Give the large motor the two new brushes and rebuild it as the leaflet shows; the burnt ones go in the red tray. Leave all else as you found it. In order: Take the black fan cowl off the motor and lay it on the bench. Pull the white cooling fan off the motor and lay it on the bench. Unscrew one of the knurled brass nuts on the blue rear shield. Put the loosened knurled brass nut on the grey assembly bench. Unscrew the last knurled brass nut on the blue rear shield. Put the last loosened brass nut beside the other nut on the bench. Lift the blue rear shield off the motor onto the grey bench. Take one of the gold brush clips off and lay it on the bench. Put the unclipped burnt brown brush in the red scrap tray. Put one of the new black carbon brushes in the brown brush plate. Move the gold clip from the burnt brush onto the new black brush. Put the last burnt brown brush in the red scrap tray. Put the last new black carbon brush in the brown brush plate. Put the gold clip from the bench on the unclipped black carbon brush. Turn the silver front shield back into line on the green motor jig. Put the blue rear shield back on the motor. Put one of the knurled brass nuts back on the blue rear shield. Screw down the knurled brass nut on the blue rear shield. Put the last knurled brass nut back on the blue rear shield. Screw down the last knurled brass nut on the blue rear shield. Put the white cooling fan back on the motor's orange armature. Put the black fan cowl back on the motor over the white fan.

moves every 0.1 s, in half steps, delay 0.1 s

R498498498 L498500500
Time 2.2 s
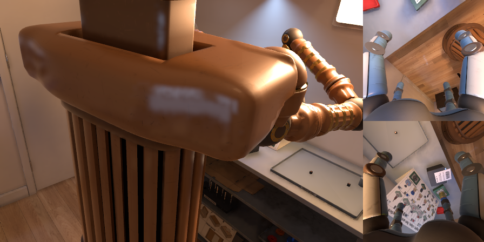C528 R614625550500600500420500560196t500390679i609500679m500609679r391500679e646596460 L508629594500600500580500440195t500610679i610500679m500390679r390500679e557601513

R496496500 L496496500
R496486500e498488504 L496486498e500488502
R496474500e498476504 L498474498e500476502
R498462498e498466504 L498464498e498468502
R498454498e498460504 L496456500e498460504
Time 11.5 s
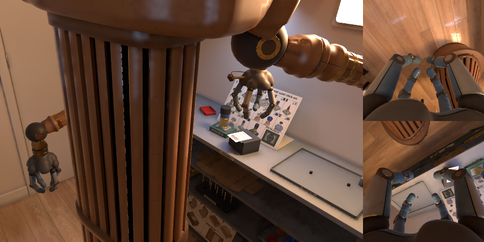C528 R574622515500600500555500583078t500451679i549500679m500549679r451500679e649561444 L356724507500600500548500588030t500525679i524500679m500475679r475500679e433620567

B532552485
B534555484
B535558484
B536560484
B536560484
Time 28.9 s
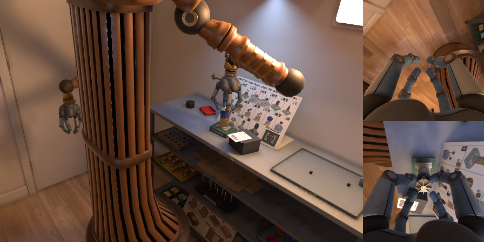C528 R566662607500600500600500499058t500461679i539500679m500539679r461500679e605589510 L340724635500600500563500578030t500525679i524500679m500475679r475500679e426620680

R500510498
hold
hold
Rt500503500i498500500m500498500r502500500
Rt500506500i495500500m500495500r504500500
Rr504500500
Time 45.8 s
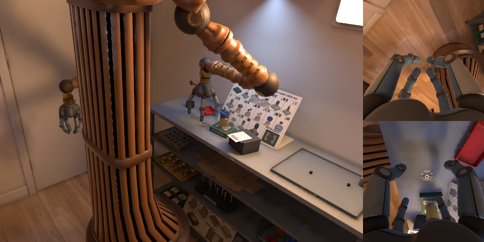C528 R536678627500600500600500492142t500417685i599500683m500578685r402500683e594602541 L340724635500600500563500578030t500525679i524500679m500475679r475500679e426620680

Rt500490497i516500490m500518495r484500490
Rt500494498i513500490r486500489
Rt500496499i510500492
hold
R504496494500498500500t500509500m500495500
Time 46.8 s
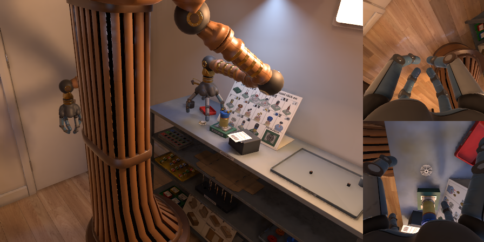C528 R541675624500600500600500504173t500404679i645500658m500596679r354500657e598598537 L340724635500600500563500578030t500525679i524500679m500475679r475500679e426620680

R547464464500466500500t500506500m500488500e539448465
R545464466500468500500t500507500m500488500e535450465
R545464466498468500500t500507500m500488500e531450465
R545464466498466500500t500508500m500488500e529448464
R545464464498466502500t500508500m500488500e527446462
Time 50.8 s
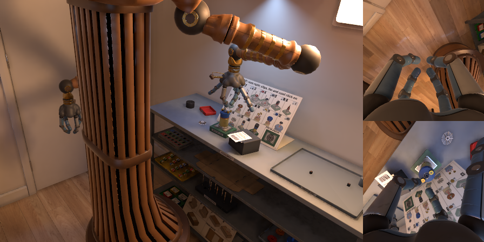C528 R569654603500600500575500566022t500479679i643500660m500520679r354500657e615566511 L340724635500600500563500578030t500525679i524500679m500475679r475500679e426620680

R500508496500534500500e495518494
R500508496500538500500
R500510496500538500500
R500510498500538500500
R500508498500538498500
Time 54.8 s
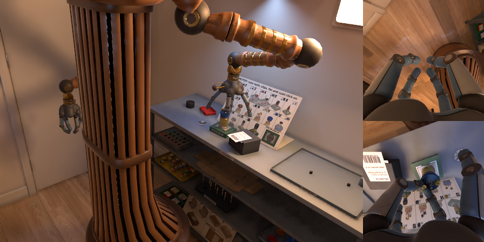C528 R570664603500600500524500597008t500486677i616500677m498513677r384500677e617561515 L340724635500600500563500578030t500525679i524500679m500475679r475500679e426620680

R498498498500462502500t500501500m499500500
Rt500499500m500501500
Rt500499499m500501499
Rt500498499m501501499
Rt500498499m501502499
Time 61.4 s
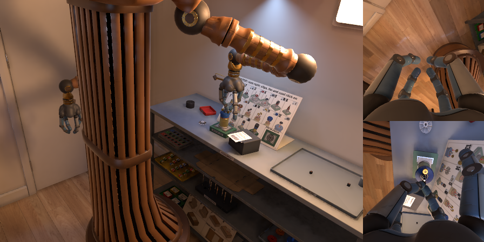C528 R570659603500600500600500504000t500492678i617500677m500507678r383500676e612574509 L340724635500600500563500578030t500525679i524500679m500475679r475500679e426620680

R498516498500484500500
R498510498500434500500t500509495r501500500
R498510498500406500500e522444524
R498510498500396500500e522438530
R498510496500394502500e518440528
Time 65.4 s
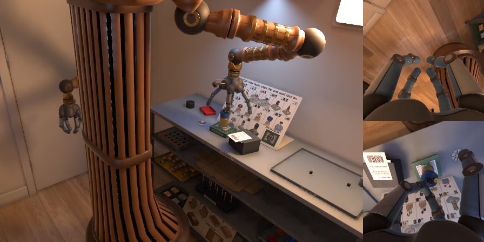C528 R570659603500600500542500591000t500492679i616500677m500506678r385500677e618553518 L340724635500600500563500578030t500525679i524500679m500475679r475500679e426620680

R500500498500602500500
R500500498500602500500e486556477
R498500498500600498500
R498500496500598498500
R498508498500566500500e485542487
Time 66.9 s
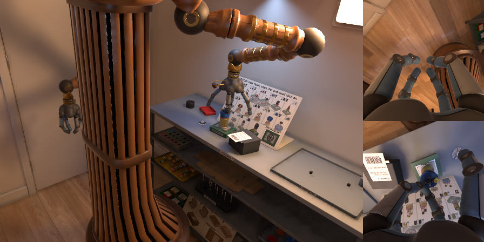C528 R570660603500600501527499596000t500492679i616500677m499505677r385500677e618552519 L340724635500600500563500578030t500525679i524500679m500475679r475500679e426620680

R499496494498456500500
R500490496500506502500
R500490496500558502500e497522486
R498494496500592500500e496538480
R498498498500600500500
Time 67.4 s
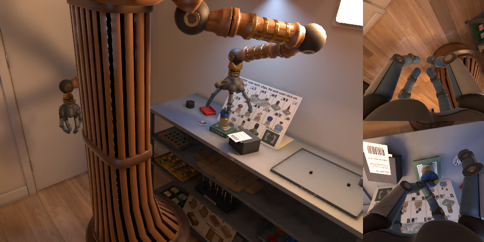C528 R570659603499600500528500596000t500492679i616500677m499506678r385500677e619549520 L340724635500600500563500578030t500525679i524500679m500475679r475500679e426620680

R498500498500602500500
R498502498500602498500e488558477
R500500498500602498500
R500500498500602500500e484556479
R500502496500594500500
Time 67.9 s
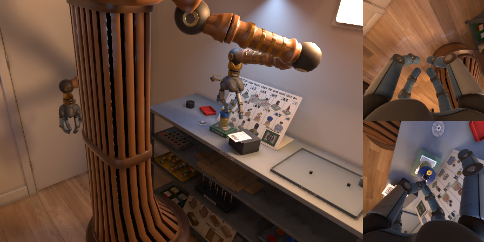C528 R570659603500600500595500530000t500492679i616500677m499506678r385500677e616564513 L340724635500600500563500578030t500525679i524500679m500475679r475500679e426620680

R498510498500556498500
R498518498500512498500
R498514498502460500500e507478513
R498510498500416500500e518450522
R498510498500398500500e518442530
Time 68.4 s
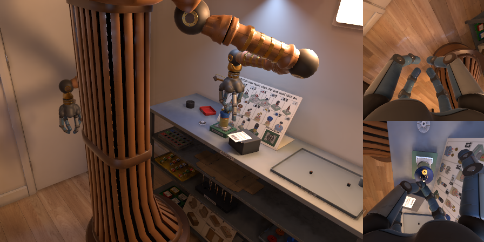C528 R570660603500600501599500517000t500492679i616500677m499506677r385500677e614570510 L340724635500600500563500578030t500525679i524500679m500475679r475500679e426620680

R498510498500396502500e516442529
R498510496500396502500e512448529
R498510496500396500500e509450531
R498510496500396500500e507450533
R498510496498396500500e507450533
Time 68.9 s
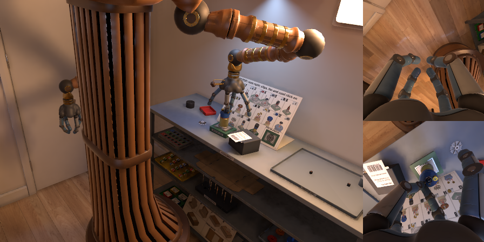C528 R570660603500600501541499591000t500492679i616500677m499506677r385500677e618554518 L340724635500600500563500578030t500525679i524500679m500475679r475500679e426620680

R499504494498422500500e504462526
R499494494498464502500
R499490494
R500492496
hold
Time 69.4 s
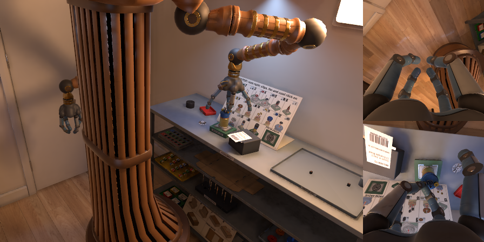C528 R570659603499600499498501600000t500492679i616500677m499506678r385500677e619545523 L340724635500600500563500578030t500525679i524500679m500475679r475500679e426620680

hold
R500498500502506500500
R500498500502542500500
R500498498500578500500e496540482
R498500496500596500500
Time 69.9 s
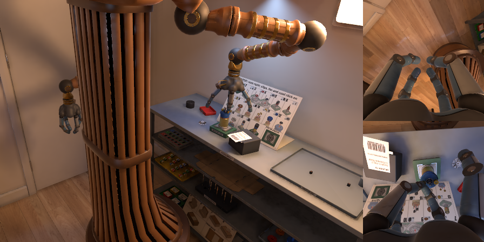C528 R570659603499600500520500598000t500492679i616500677m499506678r385500677e619547521 L340724635500600500563500578030t500525679i524500679m500475679r475500679e426620680

R498500496500600498500e492552477
R498500496500602498500e492548479
R500500498500602500500
R500500498500602500500e486558477
R498500498500600500500
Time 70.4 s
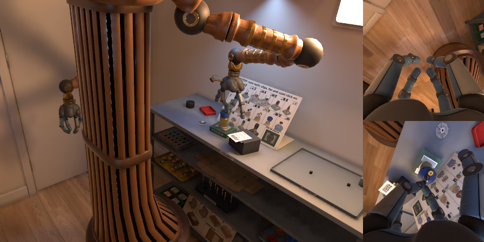C528 R570659603499600500592501539000t500492679i616500677m499506678r385500677e617561514 L340724635500600500563500578030t500525679i524500679m500475679r475500679e426620680

R498506498500578500500e485548485
R498516498500536498500
R500516498500484498500
R498510498500434500500e511468517
R498510498500406500500e516448527
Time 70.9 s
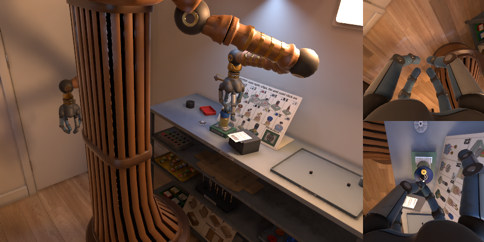C528 R570660603500600500600500508000t500492679i616500677m499505677r385500677e614569511 L340724635500600500563500578030t500525679i524500679m500475679r475500679e426620680

R498510498500396500500e516444529
R498510498500394502500e514444529
R498510496500396502500e509448531
R498510496500396500500e507450533
R498510496500396500500e505450537
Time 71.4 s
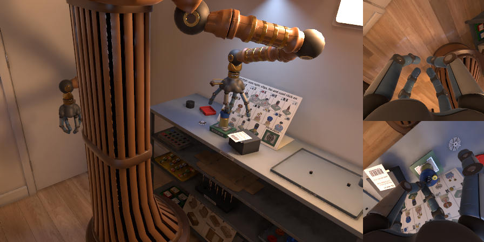C528 R570660603500600501550499587000t500492679i616500677m499505677r385500677e618554518 L340724635500600500563500578030t500525679i524500679m500475679r475500679e426620680

R498508496498406502500e503458532
R498498496498444502500e502468518
R499490494500490500500
R498490496500542500500
R498494496500580500500
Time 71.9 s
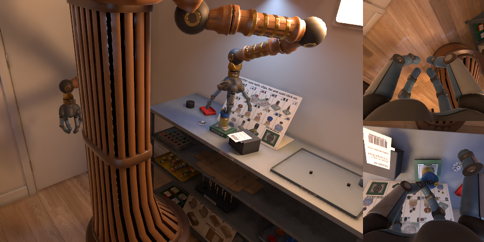C528 R570659603500600500505500600000t500492679i616500677m499506678r385500677e619543523 L340724635500600500563500578030t500525679i524500679m500475679r475500679e426619680

R500498496500596500500e496546474
R500500498500600500500
R500500500500602500500e492552475
R500500498500602498500
R500500498500602498500e488554475
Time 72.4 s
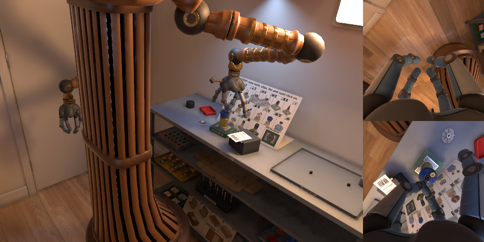C528 R570659603499600500583501555000t500492679i616500677m499506678r385500677e618556516 L340724635500600500563500578030t500525679i524500679m500475679r475500679e426620680

R498500498502600500500
R498506498502574498500
R498516496500532498500
R500516498500480500500e503490512
R498510498500430500500e514456523
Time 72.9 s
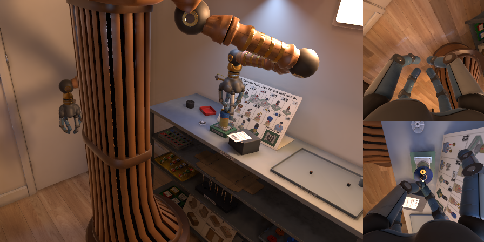C528 R570660603500600500600500497000t500491679i616500677m499505677r385500677e614569510 L340724635500600500563500578030t500525679i524500679m500475679r475500679e426620680

R498510498500402500500e516446529
R498510498500396500500e513446531
R498510498500396500500e512448529
R498510496500396502500e507450533
R498510496498396502500e507448535
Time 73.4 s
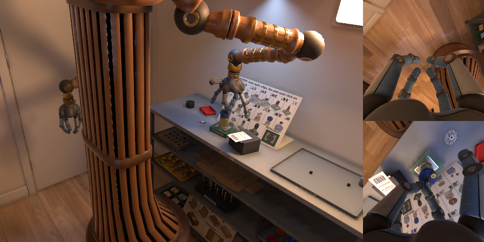C528 R570660603500600501564499576000t500491679i616500677m499505677r385500677e618555517 L340724635500600500563500578030t500525679i524500679m500475679r475500679e426620680

R498510496498396500500e505452535
R498506496500408500500e501460530
R498498496500448500500
R498490496500496500500
R498490496500546502500
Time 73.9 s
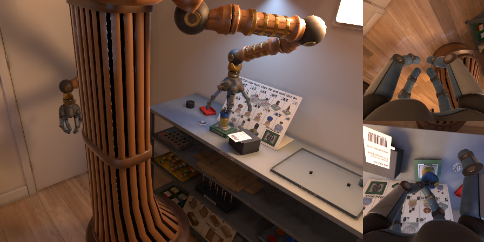C528 R570660603500600500500500600000t500492679i616500677m499506678r385500677e619543524 L340724635500600500563500578030t500525679i524500679m500475679r475500679e426620680

R500494496500582502500e498534478
R500498496500598500500
R500500498500600498500e494552475
R498500498500600500500e492552477
R498500498500602500500
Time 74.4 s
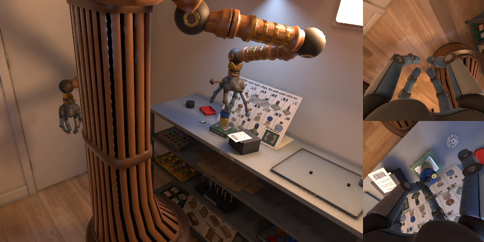C528 R570659603500600500572500569000t500492679i616500677m499506678r385500677e618552518 L340724635500600500563500578030t500525679i524500679m500475679r475500679e426620680

R498500498500602498500e488556477
R500500496500600498500
R500508498500570500500e489540485
R498518498
R498516498500474498500
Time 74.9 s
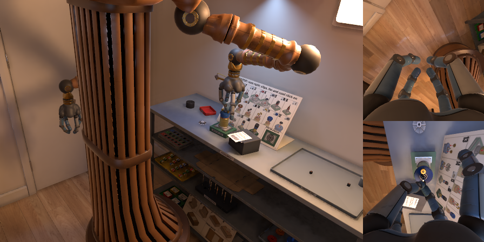C528 R570660603500600500600500496000t500492679i616500677m499506677r385500677e615566512 L340724635500600500563500578030t500525679i524500679m500475679r475500679e426620680

R496510498500426500500
R496510498500402500500e514450527
R498510498500396502500e513442531
R498510496500396502500e512442529
R498510496500396500500e507450531
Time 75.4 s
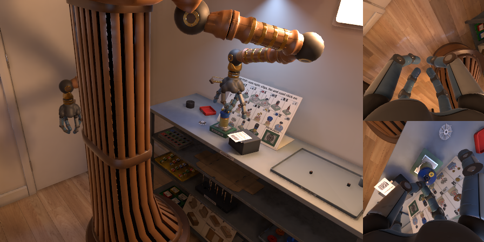C528 R570660603500600500577500564000t500491679i616500677m499505677r385500677e618556517 L340724635500600500563500578030t500525679i524500679m500475679r475500679e426620680

R498510496500396500500e505454531
R498510496498396500500e503456536
R499506494498412500500e501462530
R499496494500452502500
R499490494
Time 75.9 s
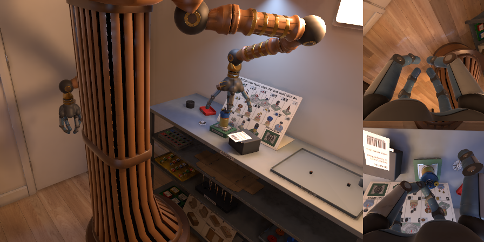C528 R570660603500600500500500600000t500492679i616500677m499506677r385500677e619542525 L340724635500600500563500578030t500525679i524500679m500475679r475500679e426620680

R500490496500498500500
hold
hold
hold
R500500498500540500500e501514490
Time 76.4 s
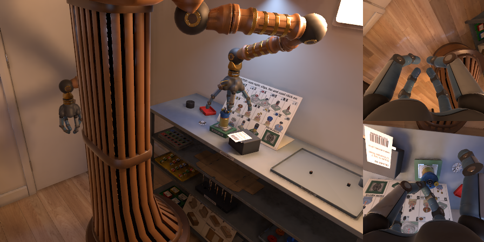C528 R570659603500600500498500600000t500492679i616500677m499506678r385500677e619541525 L340724635500600500563500578030t500525679i524500679m500475679r475500679e426620680

R500500498500582500500
R500500496500596500500e498544474
R498500496500598500500
R498498498500598500500e494550475
R500500498500600498500
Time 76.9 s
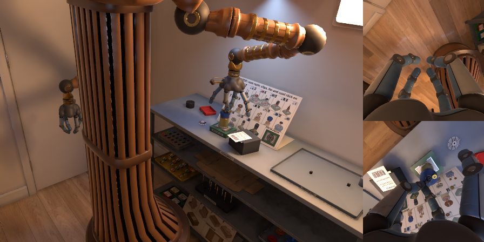C528 R570659603499600500569501573000t500492679i616500677m499506678r385500677e619550519 L340724635500600500563500578030t500525679i524500679m500475679r475500679e426620680

R500500498500600498500e490554475
R498500498502600500500
R498504496500582500500e487548483
R498514496500542498500
R500518498500490498500
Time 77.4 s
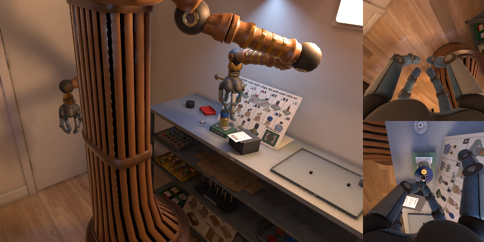C528 R570660603500600500600500496000t500492679i616500677m499506678r385500677e616564512 L340724635500600500563500578030t500525679i524500679m500475679r475500679e426620680

R500510498500440500500m501490494e508468519
R498510498500408500500e514448527
R498510498500396500500e511448531
R498510498500394500500e509448533
R498510496500396502500e507448531
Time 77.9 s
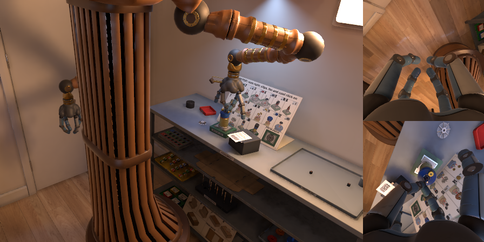C528 R570660603501600500580499560000t500491679i616500677m499505677r385500677e618556517 L340724635500600500563500578030t500525679i524500679m500475679r475500679e426620680

R498510496498396502500e505452535
R498510496498396500500e503454536
R498508496500404500500e501458530
R498498496500440502500
R498490496500484502500
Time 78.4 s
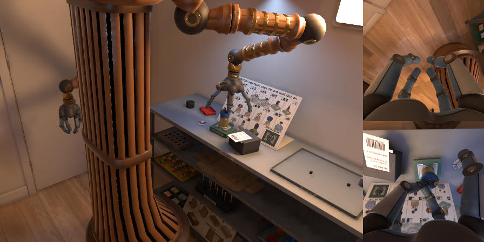C528 R570660603500600500502500600000t500491679i616500677m499506677r385500677e619541525 L340724635500600500563500578030t500525679i524500679m500475679r475500679e426620680

R500490496500536500500
R500494496500578500500e500530478
R498498498500594500500
R498498498500596500500e496548476
R500500498500598500500
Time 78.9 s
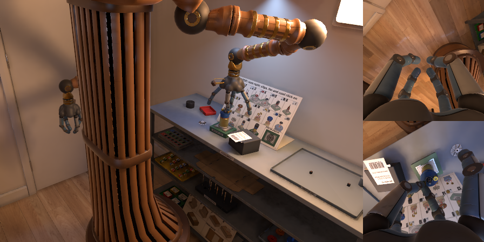C528 R570659603499600500553500584000t500492679i616500677m499506677r385500677e619545522 L340724635500600500563500578030t500525679i524500679m500475679r475500679e426619680

R500500498500600498500e494550475
R498500498500602498500
R498500498500602500500e490554475
R500504498502582500500
R498514498500540498500
